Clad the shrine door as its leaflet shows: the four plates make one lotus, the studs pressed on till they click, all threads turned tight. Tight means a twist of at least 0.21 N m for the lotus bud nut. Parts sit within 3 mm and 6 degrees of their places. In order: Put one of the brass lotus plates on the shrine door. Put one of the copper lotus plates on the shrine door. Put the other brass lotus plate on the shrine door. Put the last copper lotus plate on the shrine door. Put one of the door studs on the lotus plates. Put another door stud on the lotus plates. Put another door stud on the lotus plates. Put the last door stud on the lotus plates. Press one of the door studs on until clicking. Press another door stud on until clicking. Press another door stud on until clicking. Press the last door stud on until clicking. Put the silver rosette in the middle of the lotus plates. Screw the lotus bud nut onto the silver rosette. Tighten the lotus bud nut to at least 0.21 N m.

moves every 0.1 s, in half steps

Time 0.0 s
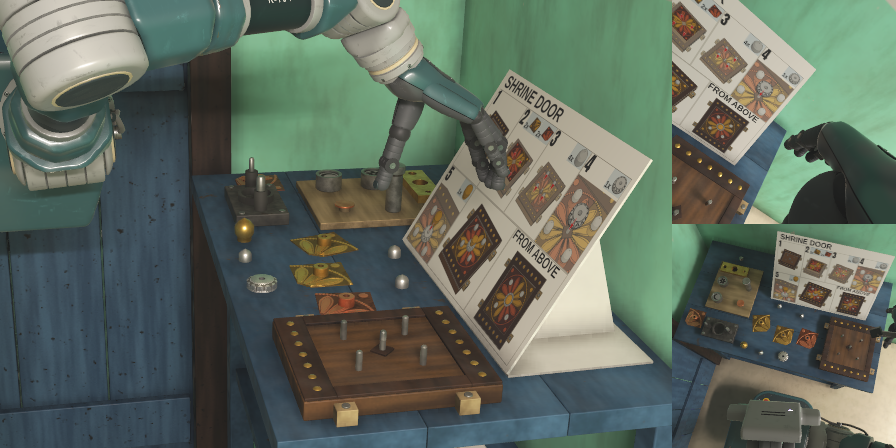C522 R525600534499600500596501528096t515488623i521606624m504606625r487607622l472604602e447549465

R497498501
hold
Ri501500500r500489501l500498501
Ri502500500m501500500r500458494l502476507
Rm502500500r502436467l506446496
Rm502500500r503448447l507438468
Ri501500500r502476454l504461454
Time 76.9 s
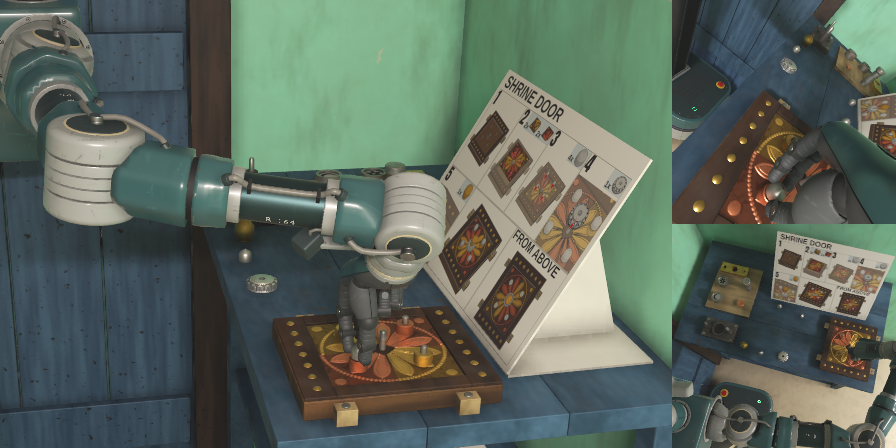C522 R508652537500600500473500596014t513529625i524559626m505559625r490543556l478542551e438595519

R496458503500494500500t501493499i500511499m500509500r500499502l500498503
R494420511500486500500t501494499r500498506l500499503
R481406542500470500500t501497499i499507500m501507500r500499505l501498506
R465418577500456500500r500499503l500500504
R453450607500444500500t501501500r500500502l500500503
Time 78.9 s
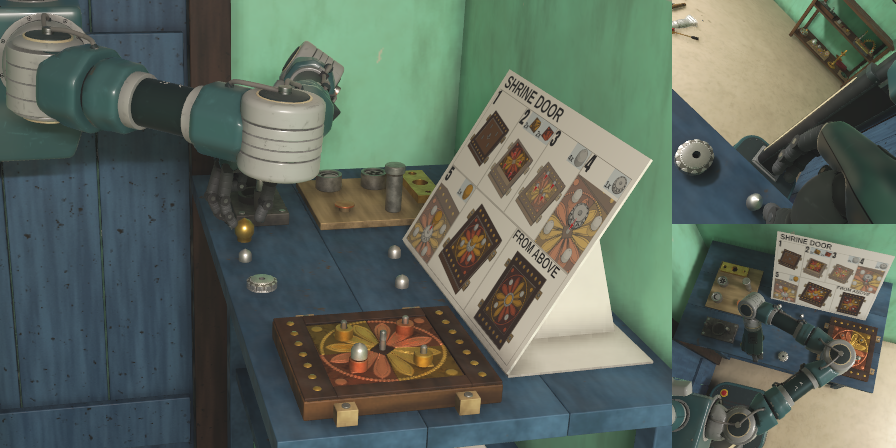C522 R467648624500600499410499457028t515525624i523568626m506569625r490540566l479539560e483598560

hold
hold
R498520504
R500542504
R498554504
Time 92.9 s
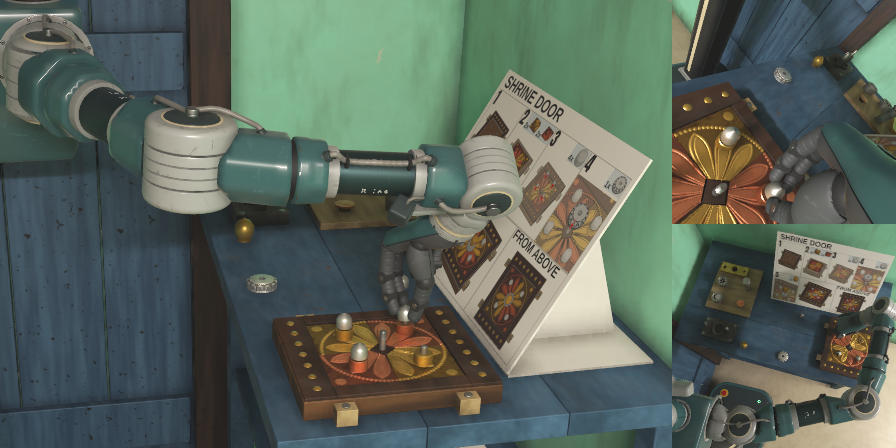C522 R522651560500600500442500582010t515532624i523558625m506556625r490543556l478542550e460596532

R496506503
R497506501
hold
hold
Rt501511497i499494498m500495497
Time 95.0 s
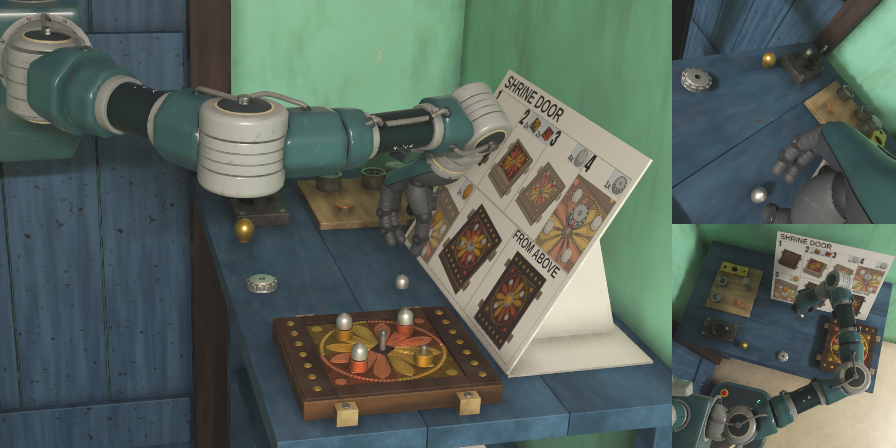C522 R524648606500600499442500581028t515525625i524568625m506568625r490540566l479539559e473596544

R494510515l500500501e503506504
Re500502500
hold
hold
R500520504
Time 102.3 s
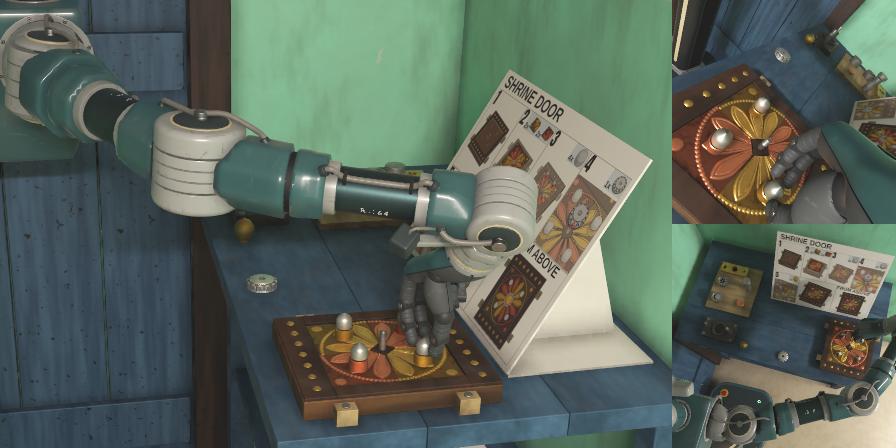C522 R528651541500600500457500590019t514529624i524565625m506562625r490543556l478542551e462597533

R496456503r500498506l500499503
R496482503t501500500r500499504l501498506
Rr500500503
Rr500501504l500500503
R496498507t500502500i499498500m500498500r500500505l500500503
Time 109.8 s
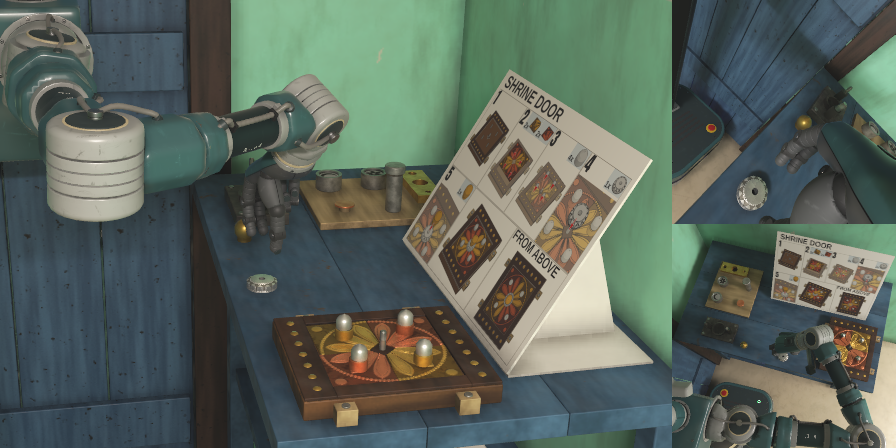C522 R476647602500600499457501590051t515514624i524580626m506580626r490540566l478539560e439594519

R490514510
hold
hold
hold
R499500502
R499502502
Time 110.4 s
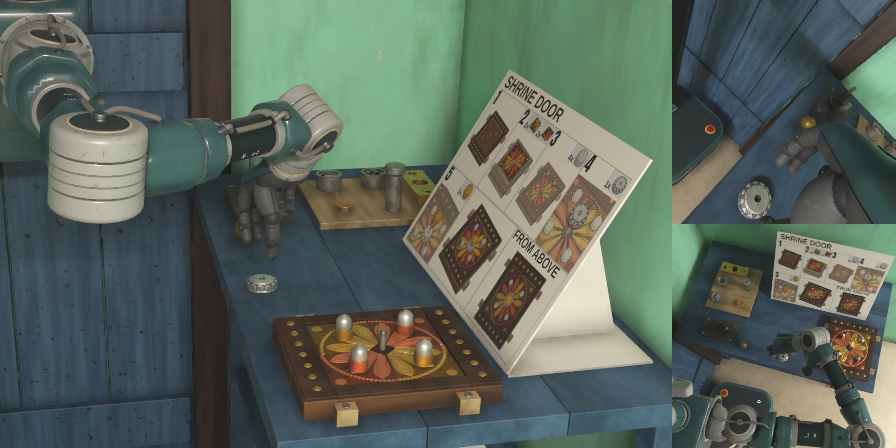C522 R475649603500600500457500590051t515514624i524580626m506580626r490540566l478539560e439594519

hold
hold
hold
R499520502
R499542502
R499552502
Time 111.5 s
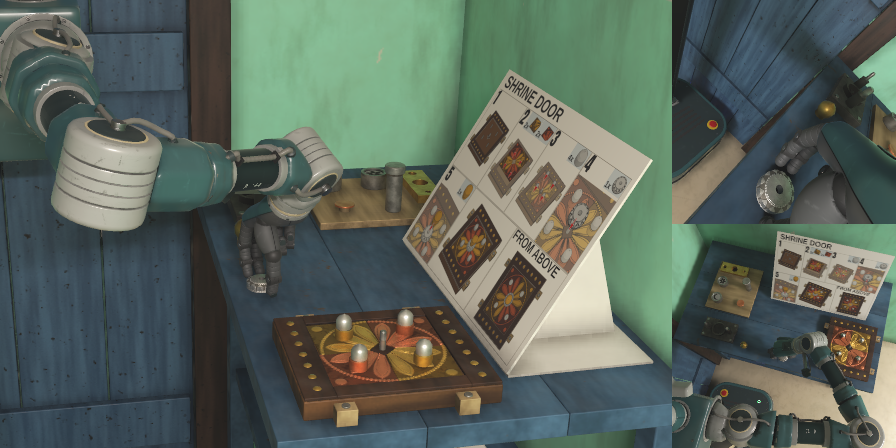C522 R475662603500600500457500590051t515513624i524579625m506580625r490540566l478539560e441597520

hold
Rt500506500i500495500m500495500
hold
hold
Ri500495500m500495500
Rt500505500i500495500m500495500
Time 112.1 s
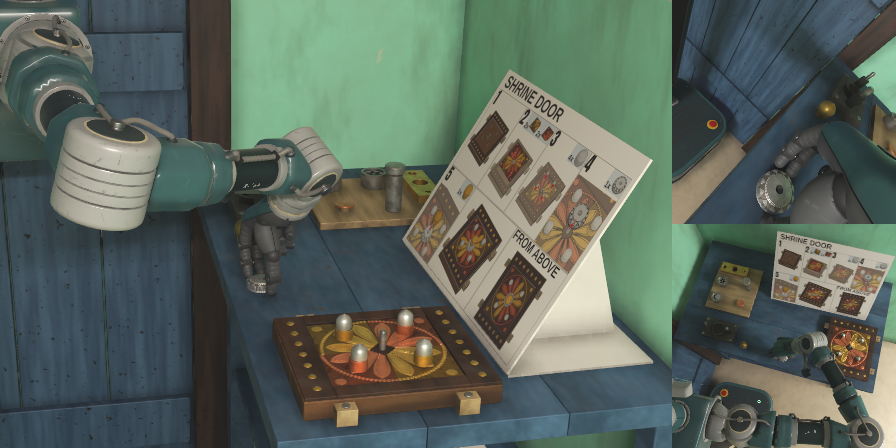C522 R475662603500600500457500590045t514516625i524578626m506574625r490540566l478539560e441597520

hold
Rt500505500i500494500m500495500
Rt500506500i500494500m500495500
Ri499494500
Rt500501500i499493500m500501500
Ri499492499
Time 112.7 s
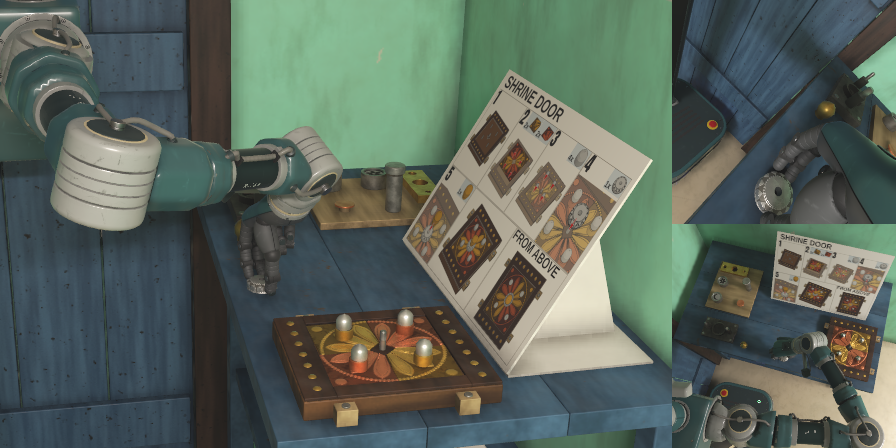C522 R475662603499600500457500590039t514518625i524574626m506569626r490540566l478539560e441597520

Ri500492499
Ri500491499
Rt501505499i500498499m500498499
Rt501510498i499496499m500496499r500500499l501501499
Rt501516497i499493498m500494498r500500497l501501497
R499500502t501517497i499491498m500494498
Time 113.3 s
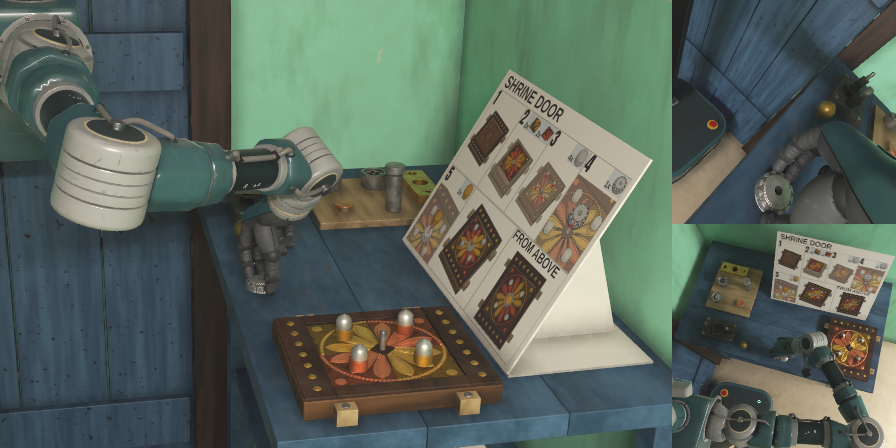C522 R475662603500600500457500590035t515519624i524571625m506569625r490540565l479539559e441597520

R499492502r500500497
R501468498m500493498r500500497l500500498
R504436493l500500498
R514416478t502515497r500500497l501500498
R531414456m500494498r500500497l501501498
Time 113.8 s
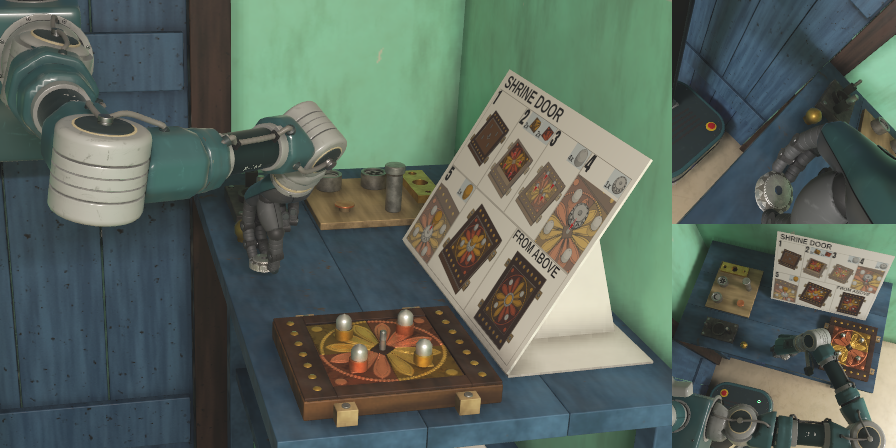C522 R477651601500600500457500590034t514520624i524570625m506569625r491540561l479540555e439595519

R549434431
R562464411i498491498r500501497l500500498
R568488401500498500500l500500498
R569498399
R569500399
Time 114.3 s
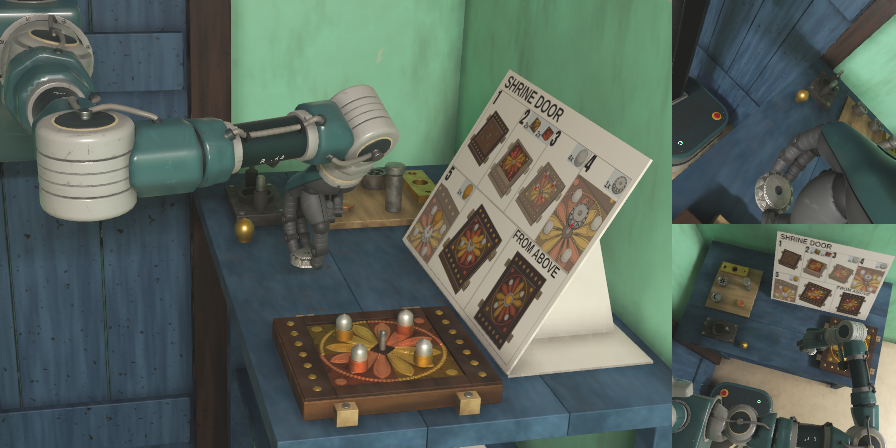C522 R493642579500600501456499590034t515520624i524570625m506569625r491541557l479540552e437594518

R571500400497498501500r499501499l500501499
R568500401
R565502406
R557506417e542502519
R546512432r500502499
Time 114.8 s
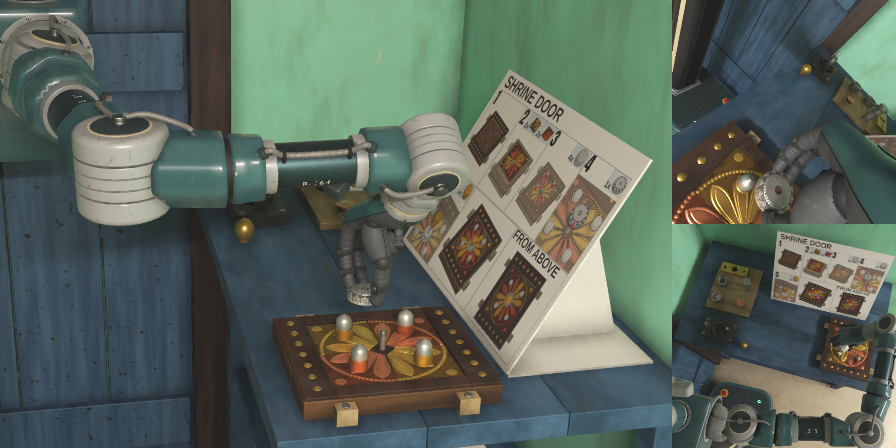C522 R511643554499600501456499590034t515520624i524570625m506569625r490542556l479541551e446595522

R531510456
R513508480498498499500
hold
hold
hold
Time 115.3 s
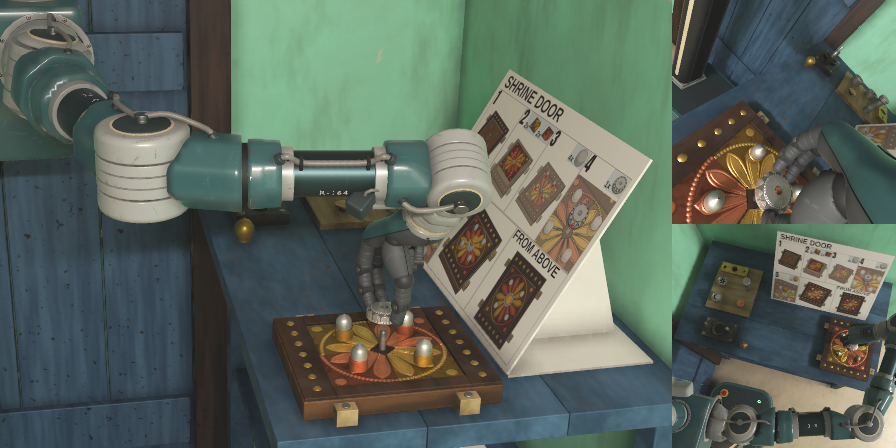C522 R515644548500600501455499589034t515520624i524570625m506569625r490543556l479541551e450596524

R497508505498500499500
R498518508
R497522505
R498520504
R497518501
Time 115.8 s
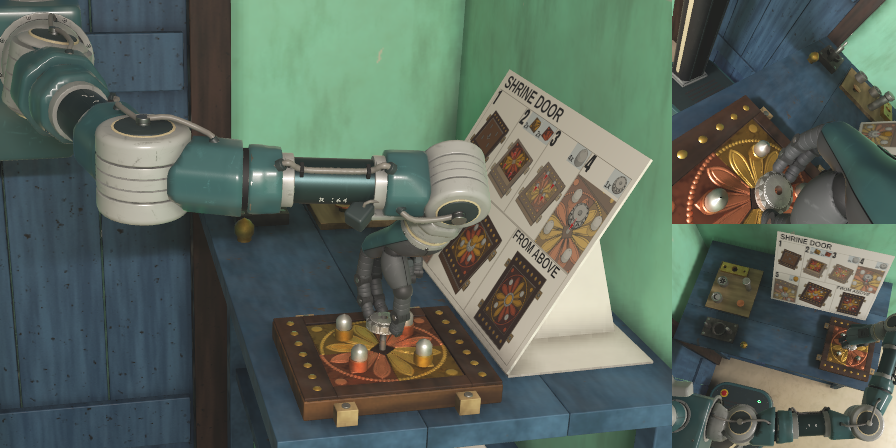C522 R515649549500600500455500589034t515520624i524570625m506569625r490543556l479541551e450596524

R497518501
R497518501
R496518503
R499516502
R497514501
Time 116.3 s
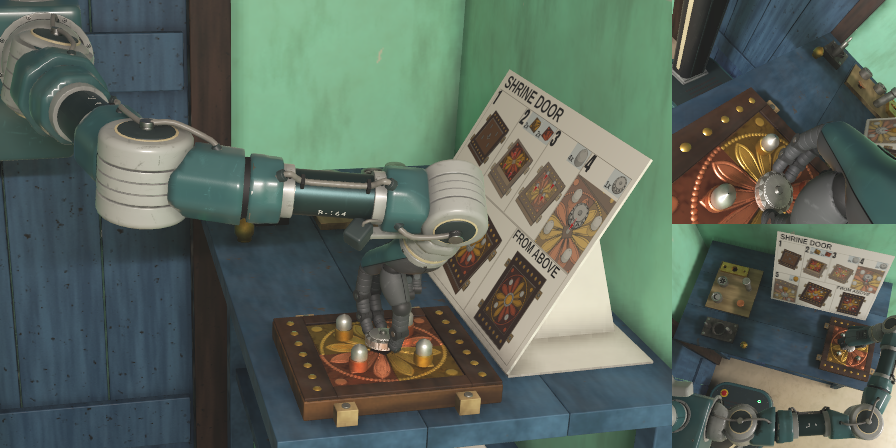C522 R515654549500600500455500589034t515520624i524570625m506569625r490543556l479541551e450597525

R497512501
R496510503
hold
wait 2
R499504502t501508499i500496499m500497499
Rt500499500i500499500m500499500
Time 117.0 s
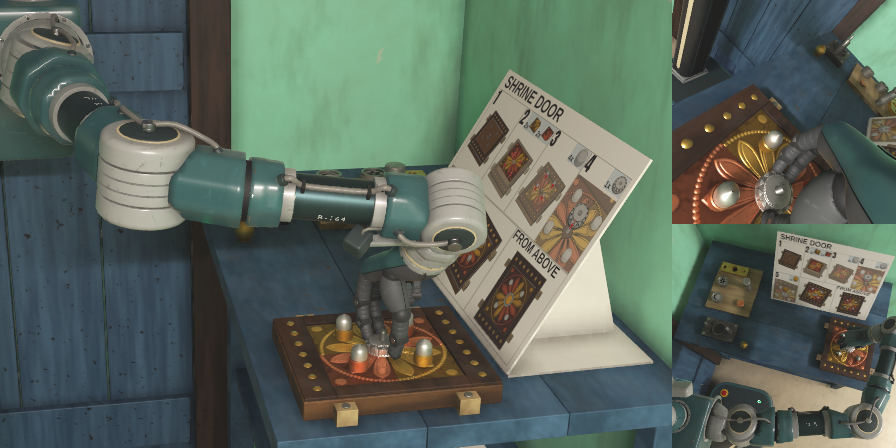C522 R515655549500600500455500589035t515520624i524570625m506569625r490543556l479541551e450598525

Ri500501500m500501500
R497504501t500498500i500502500m500502500
Rt500498500i500503500m500503500
R496498503500498500500t500497500i500504500m500503500
R491466513500490500500t500493500i499510500m500509500r500498504l500500502
R483432532500476500500t500493500i499510500l500499503
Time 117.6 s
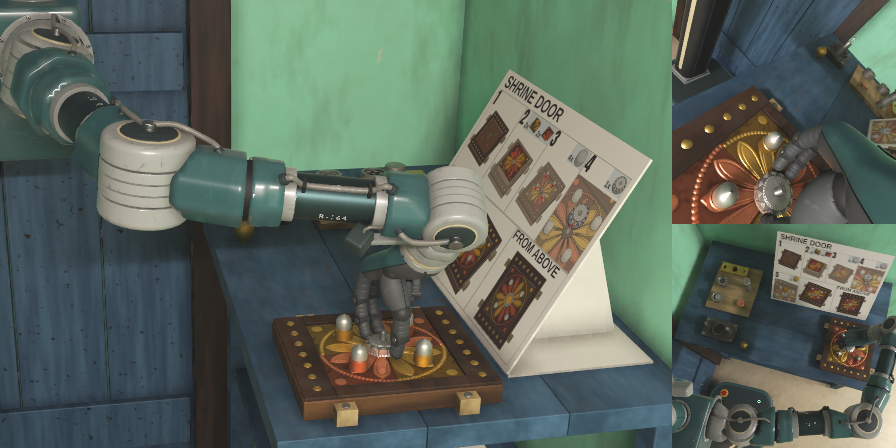C522 R515654549500600500452500588044t515515624i524575625m506573625r490543556l478541551e450598525

R465428568500450500500t500498500i500506500r500498507l501498506
R448450599500426500500i500501500l500498505e525492513
R442476614500408500500t500502500r500500503l500500503e538496523
R443490612500400500500r500500502l500500502e549500531
R447498605499398502500t500501500r500500502e554500539
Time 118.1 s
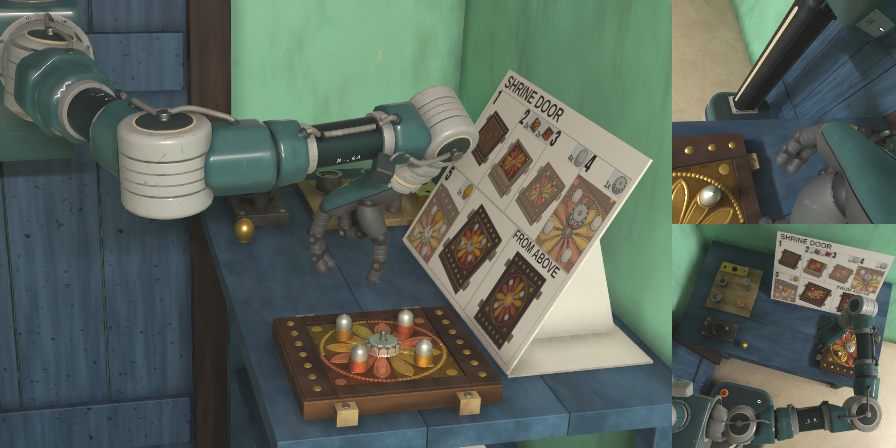C522 R503643572501600500409501541052t515513624i524580625m506579625r490541563l478540557e456596529

R447500601499398502500e558482543
R449500597501398503500r500500502l500500501
R450498596501400503500
R451500594501400503500e560452565
R451498594500400500500e561442579
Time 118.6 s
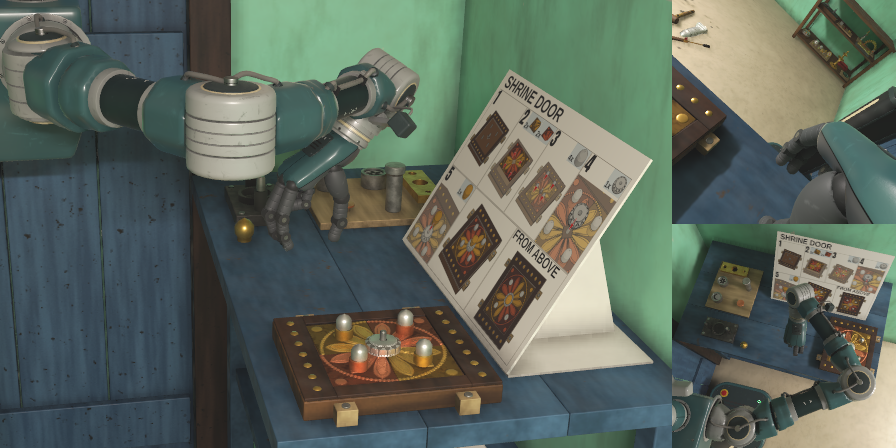C522 R490643597500600500412500453051t515513624i524580625m506579625r490541566l478539559e472589543

R450498596500400500500e558426594
R448498599500400500500e552406613
R445498604500400500500e544412627
R443498608500402500500e539446633
R441500611502410501500e528456641
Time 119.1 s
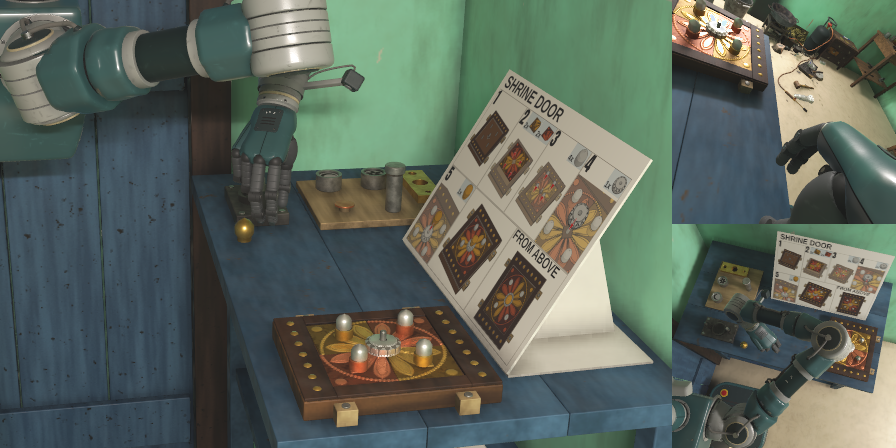C522 R477643622501600499483499402051t515513624i524580625m506579625r490541566l478539559e485569573

R442500610502422501500e516460641
R449504597502444501500e508478623
R459510575502468501500e504500593
R477508542502486501500
R490502515
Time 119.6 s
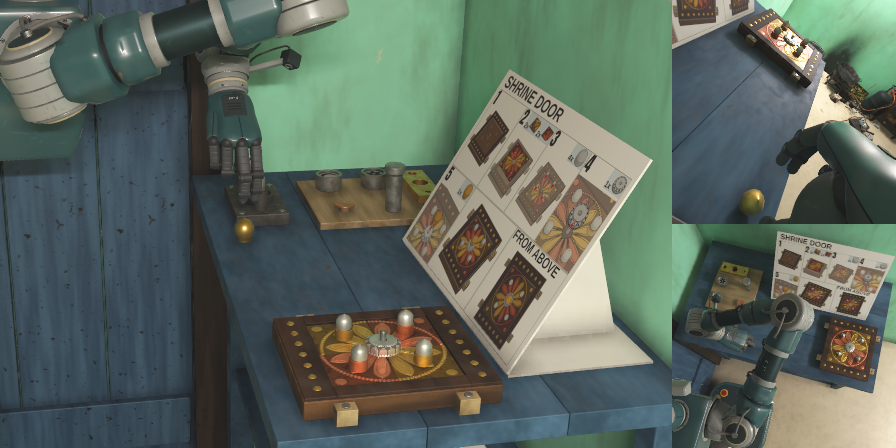C522 R466644643500600500527500404051t515513624i524580625m506579625r490541566l478539559e487564601

hold
hold
R497522501t500503500i500497500m500498500
R497546501t500505500i500495500m500496500
R498560499
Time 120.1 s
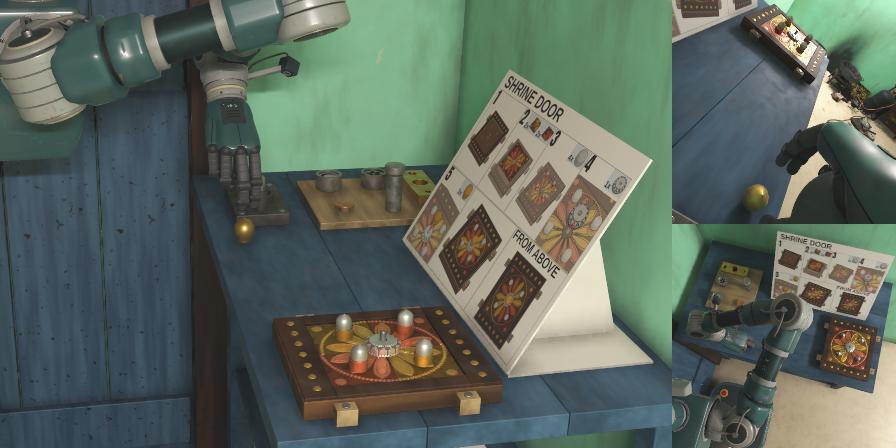C522 R465649643500600500527500404047t515516624i524578625m506578625r490541566l478539559e488567602

R498558499t500501500i500500501m500500501
R496548498t500505500i500498500m500498500r500500499l501500500
R496536500t500501500m500498500r500499500
R497518501t500503500
Rt501508499i500495499m500495499r500500498l500500499
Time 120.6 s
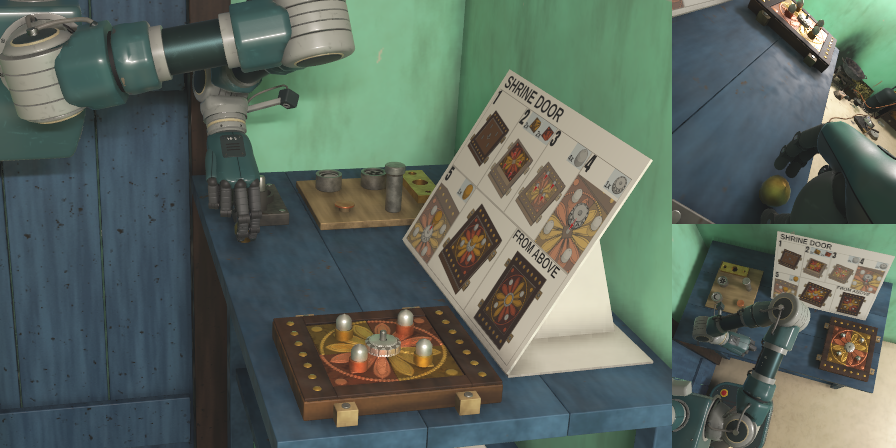C522 R465660643500600500527500404040t515520624i523574625m506574625r490540566l479539559e490575605

Rt500502500i500499500m500499500r499500500l500499500
Rt500499500r500500501
R497500501t500498501i500500501m500499501l500500501
Rt500499500i500496500m500496500
hold
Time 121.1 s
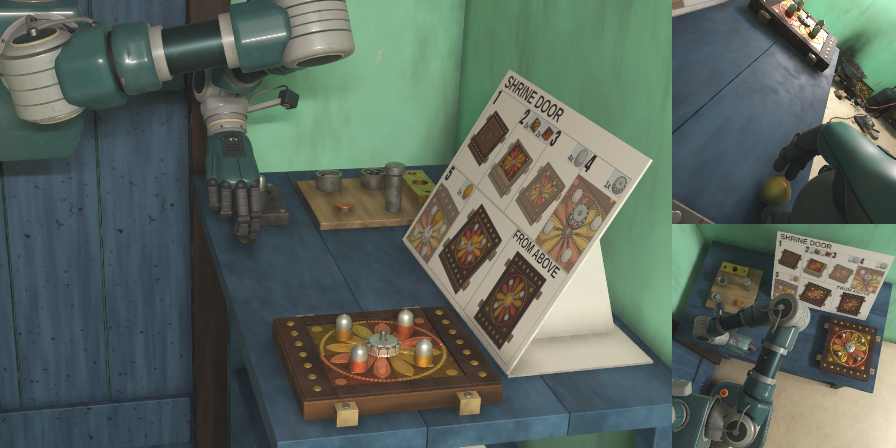C522 R465660643500600501526501404034t515522624i524571625m506570625r490540566l479539560e490575605

Ri500495500m500495500
Rt500499500i500496500m500496500
Ri500496500m500496500
Ri500495500m500495500
Ri500495500m500495500
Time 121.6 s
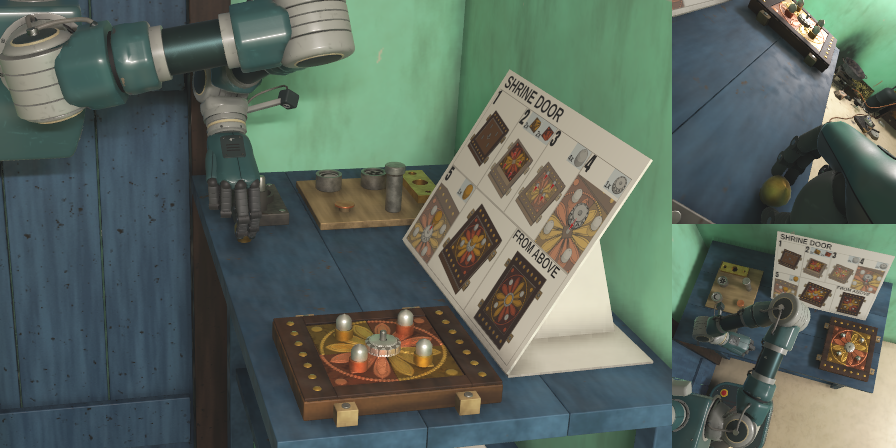C522 R465660643500600500526501404028t515521624i524565625m506564625r490540566l479539560e490575605

Ri500501500m500495500
Ri500502500m500495500
Rm500498500
Rt500507499i500495499m500498499r500500499
Rt501511498i499493499m500497498r500500497l501500497
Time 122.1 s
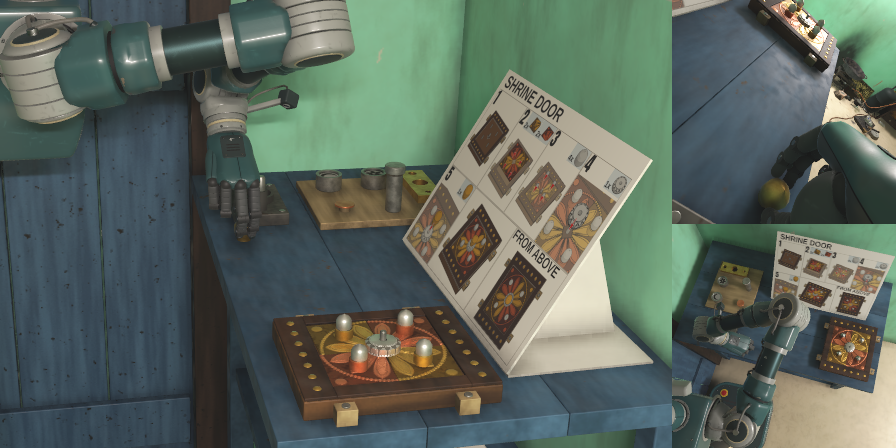C522 R465660643500600501527501404025t515522624i524563625m506560625r490540566l479539560e490575605

hold
R499498502t500511498i499495499m500495498r500500497
R499490502t500512498i499494499m500494498r500500497l501500497
R500476500t501514497i499493498m500493497r500500497e494478494
R503446490498506499500r500500497
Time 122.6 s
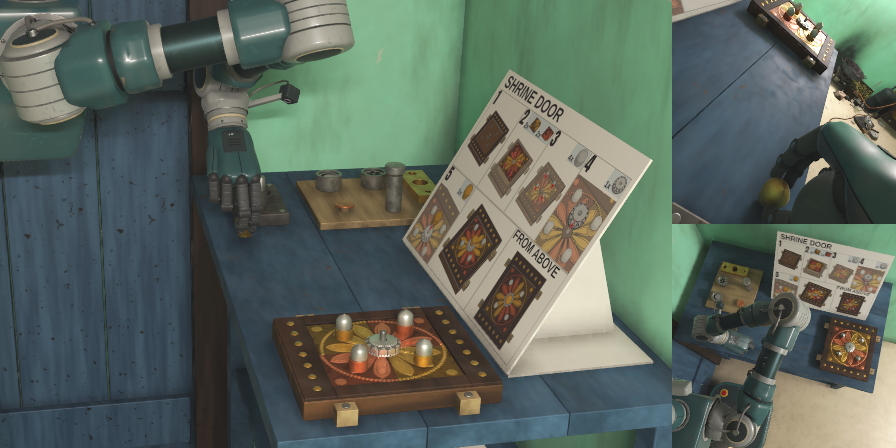C522 R466657643500600500526500403023t515523624i523562626m507560625r491540561l480539555e490573604

R513420475498514499500m499493497r500500497l500500498
R542422448500530500500t501516496i499492497l500500498
R570444422500544500500t501518496m499492496r500501497e482474378
R589472405500556500500t501520495i499490497m500491496l500501498e479496372
R593490401500564500500e475510384
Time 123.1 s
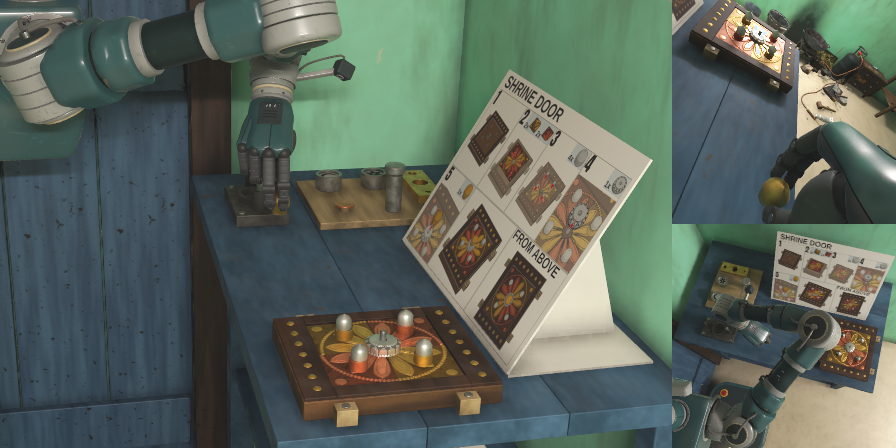C522 R481642625500600500491500400022t515524624i524562625m506560625r491540557l479540552e485565580

R594500399500570500500r499501499e473520396
R593500398498574499500r499501499l500501499e471522411
R585498391498576499500e469524419
R572498385498578499500e465524422
R555496375498578499500t502519495r500502499l500501500e459524421
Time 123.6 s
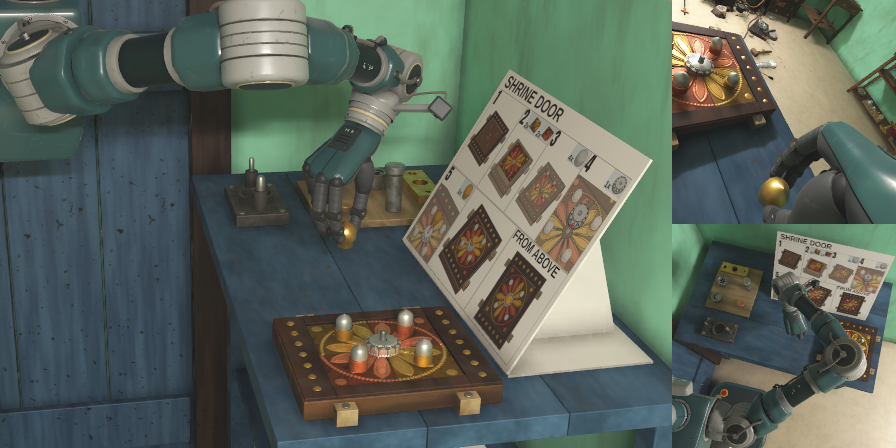C522 R504642597499600501430500428022t515524624i524561625m507560625r490541556l478541551e478570556

R538498368498576499500e456524426
R528496365498570499500e453522431
R526496366498564499500e454526438
R524496369498556499500e461524451
R522496377498548499500e473518467
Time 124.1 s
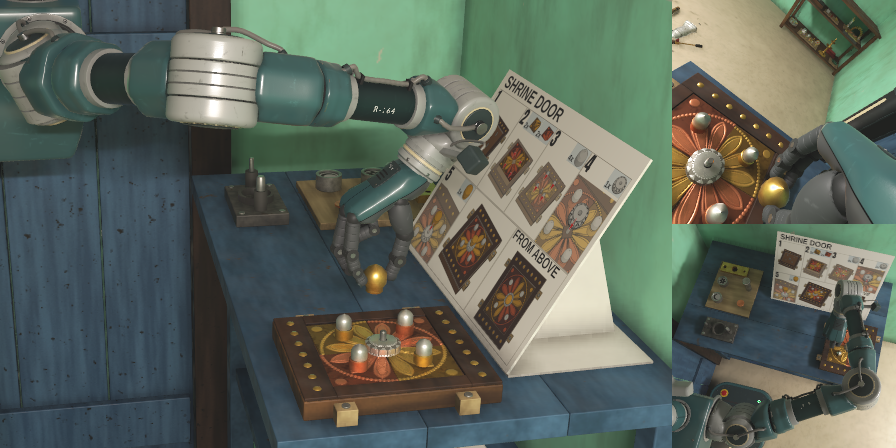C522 R512642563499600501402499479022t515524624i524561625m507560625r490543556l478542551e466577539

R519496394498532499500e483510481
R516496417498518499500
R509496455
hold
R498498504
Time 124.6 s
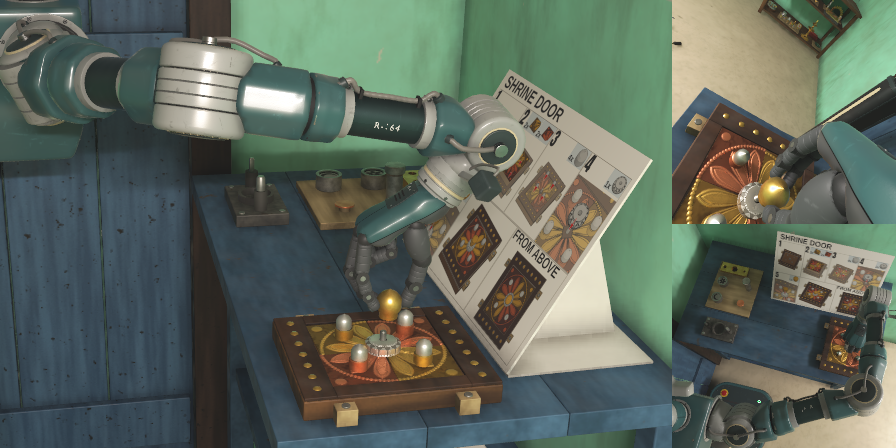C522 R515642548499600501400499491022t515524624i524561625m507560625r490543556l478542551e463578536

hold
R497498501498500499500
hold
R495502504
R492510507
R490516506
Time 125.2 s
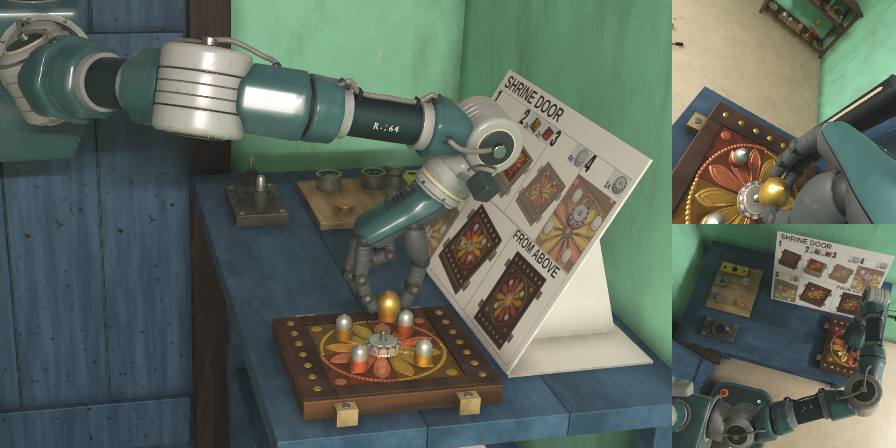C522 R515643548500600500400500491022t515524624i524561625m507560625r490543556l478542551e463579536

R492518502
R496516503
R497516501
R497514501
R497510501
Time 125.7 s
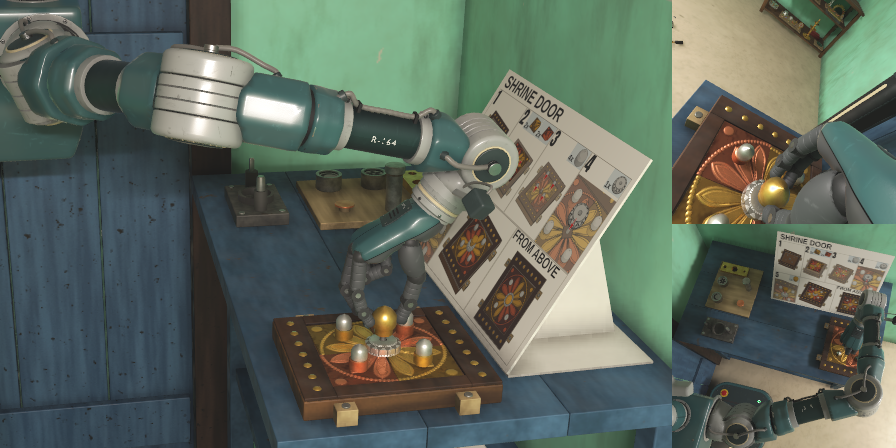C522 R514648548499600500400499491022t515524624i524561625m507560625r490543556l478542551e463581535

R498506504
hold
hold
R497500501501548498500t503520495i498489496
R497500501501596498500e487512486
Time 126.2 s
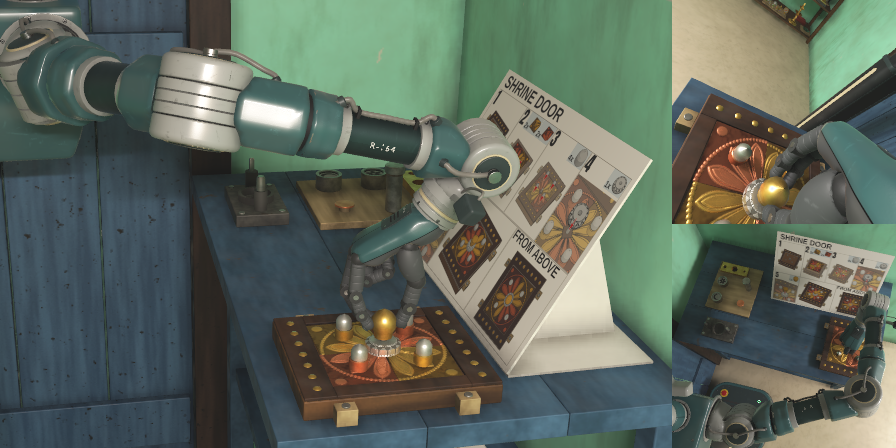C522 R514649549500600500401500512021t515524624i524561625m507560625r490543556l478542551e463581535

R497502501501620498500
R497502501500622500500t503521494
R496502498500624500500
R495502497500624500500
R494502499501624498500
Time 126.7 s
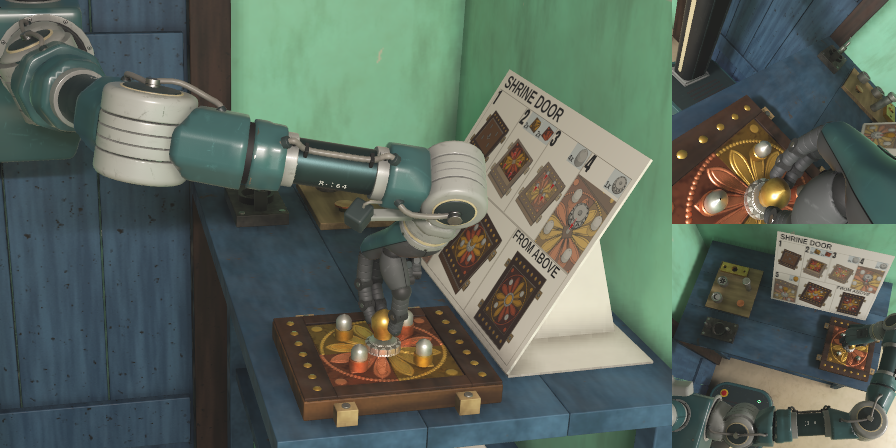C522 R515649549500600499464501593021t513524624i524561625m507560625r490543556l478542551e450587525

R492502498501624498500
R492502498500624500500t507521495
R491502500502622501500
R490502501501612498500
R488502500501604498500t509520494m499490496e418536487
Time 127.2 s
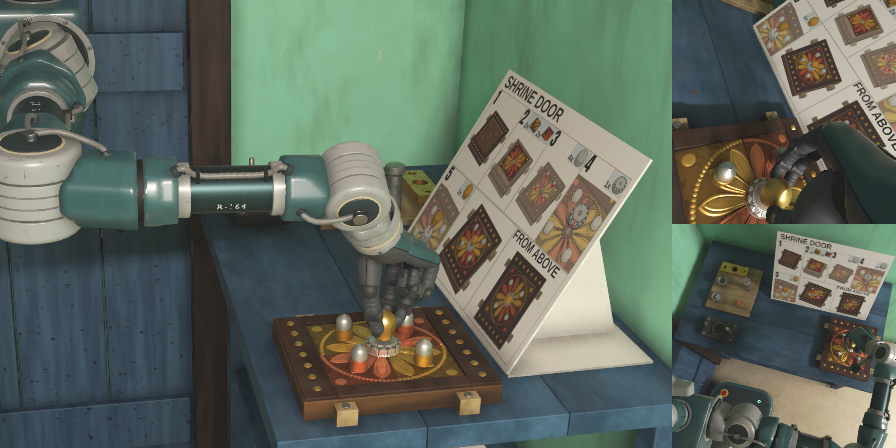C522 R516649548500600500562500578021t512525624i524561625m506562625r490543556l478542551e424598515

R487502502500598500500e438526493
R489502503500594500500t510519495i498488496m499488496e452520496
R488502505500590500500
R490502506500590500500
R489502508499590502500t508517496i497485495m500488495
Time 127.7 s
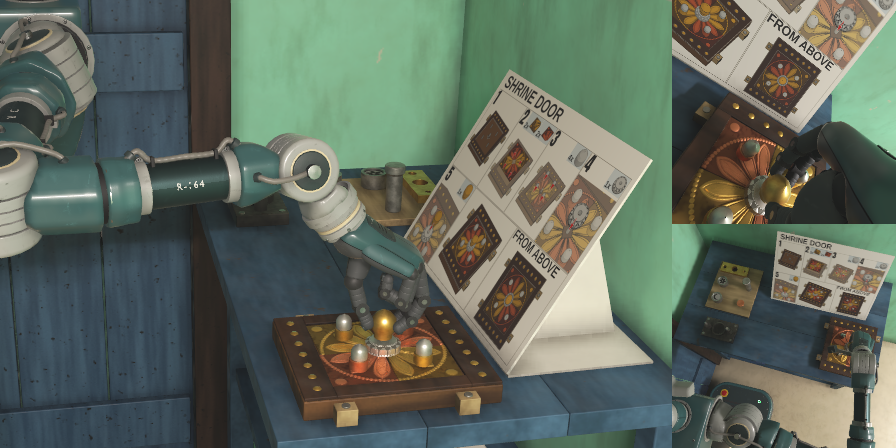C522 R515649547501600500600499507021t515527624i525564626m505562626r490543556l478542551e413601513

R491502509499592502500e527492501
R491502509499598502500
R492502510499604502500
R492502510499610502500
R494502511499618502500
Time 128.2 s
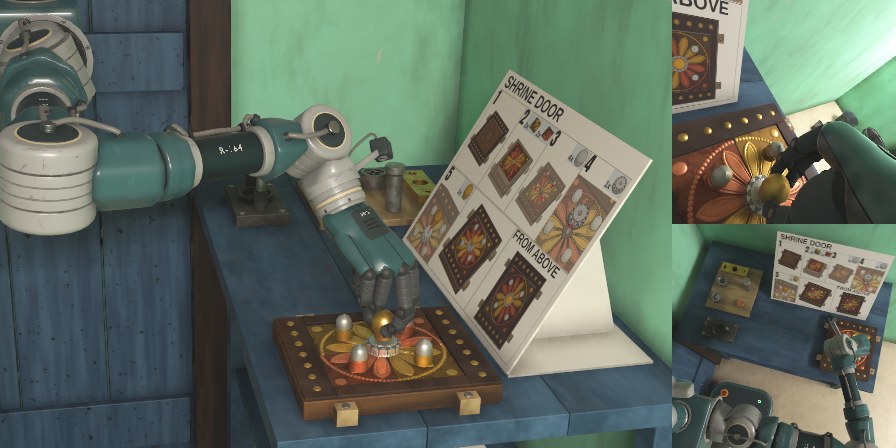C522 R514649547501600500566500425021t517527624i524565626m505561626r490543556l478542551e428596515

R495502509499622502500t504516495i497483494
R495502509499622502500
R496502507499622502500e596464550
R498500508501622503500e584468551
R499500506500622500500t501516495m500491496e570478547
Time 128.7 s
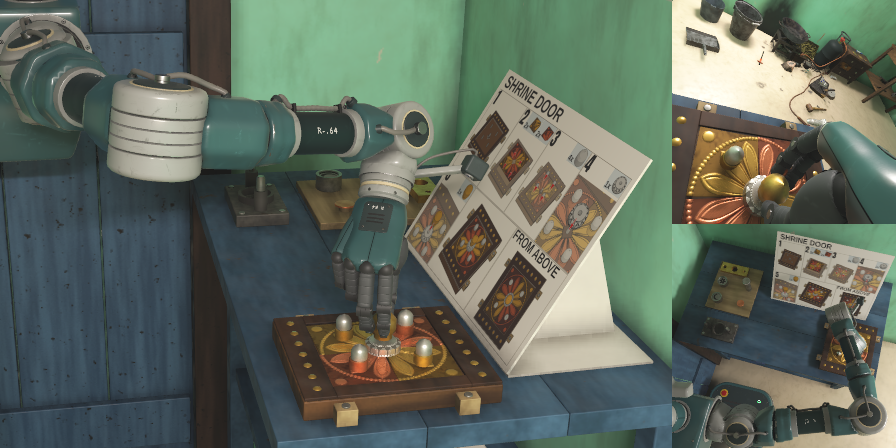C522 R514649548500600500464500407020t518526624i524564626m505560625r490543556l478542551e453587527

R499500506500618500500
R498500504499584502500
R498498504501538503500
Rt500517495
hold
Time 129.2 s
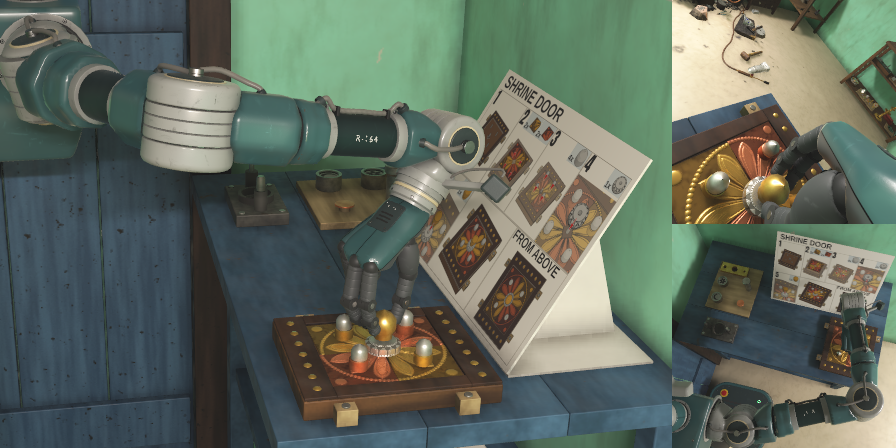C522 R514649548500600500425500434021t517526624i524563625m505559625r490543556l478542551e461586532

R498500504t500515496i498487495m500494497
Rt500506499i499494499m500497499
Rt501500500i500501500m500501500
R499500502500498500500t500499500i500501500
R499500502500494500500t500498500i500502500m500502500
R497500501500458500500t500498500i500502500m500502500
R498500499501412498500t500496500i500504500m500505500e466498475
R497498501501384498500t499493500i500509499m500515499r500499502l500500503
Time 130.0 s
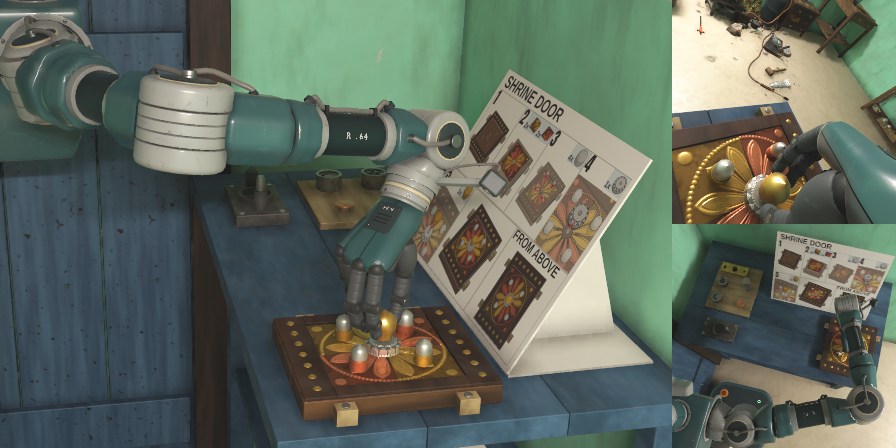C522 R514650548500600500448500415028t518523624i524568626m505563625r490543556l478542551e458586530

R499496502500378500500t498495500m501516499r500498506l501498505
R499498502498378499500t498498500i500505500m501510500r500498505l501497505
R499500502498378499500m501501500r500498504l501498505
R496500503500376500500r500498503l500500503
R496498503500376500500i500499500m500498500r500499503l500500502
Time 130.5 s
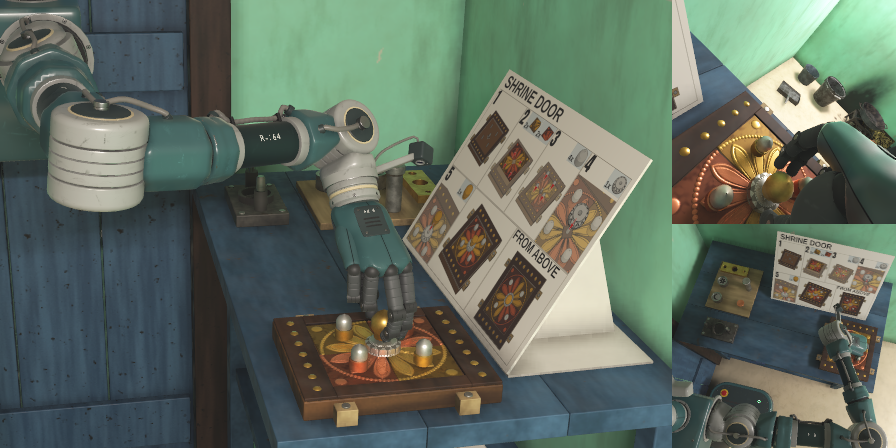C522 R514649549499600500552501414042t516518624i524575626m506576625r490540562l479539558e436593518

R497498501501380498500l500500502e385554473
R497500501501386498500r500500502e399538481
R499500502501394498500e423508487
R496500498501406498500r500501501e452478492
R498498499503414499500r500501501
